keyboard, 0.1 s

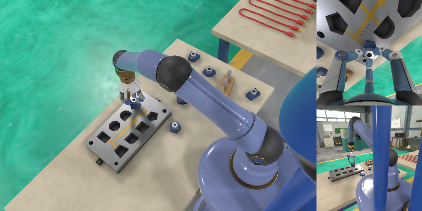R -211 1037 705, -2 100 0, -86 -2 51, 18, tips 0 -17 145, 15 9 145, -15 9 145. Base. Camera 1965, -9 84 54, 99 10 0

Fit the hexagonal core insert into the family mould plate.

> f2 z7
